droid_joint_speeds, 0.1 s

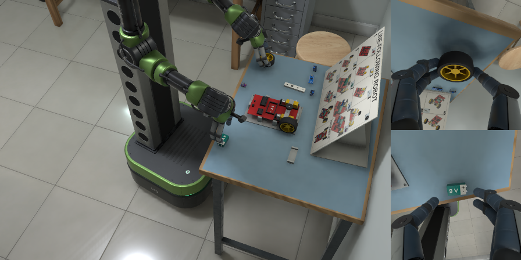R joints 11 -8 104 40 -104 83, 403 -214 868, 0 0 -100, 6 -100 0, 63, tips 0 -40 145, 12 39 147, -12 39 146. L joints -26 -23 109 -41 -101 -36, 349 213 839, 39 11 -91, -37 93 -4, 56, tips 0 37 144, 12 -36 146, -12 -35 147. Torso joints 726. Base. Camera 863 -981 2059, -36 48 -80, 83 55 -5

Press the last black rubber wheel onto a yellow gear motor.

[0.00, 0.00, 0.00, 0.00, 0.00, 0.00, 0.50, 0.000, 0.000, 0.000, 0.000, 0.000, 0.000, 0.000, 0.000, 0.000, 0.49, 0.19, 0.20, 0.74, -0.10, 0.06, 0.68, 0.000, 0.000, 0.000, 0.000, 0.000, 0.000, 0.000, 0.000, 0.000, 0.000, 0.000, 0.000, 0.00]
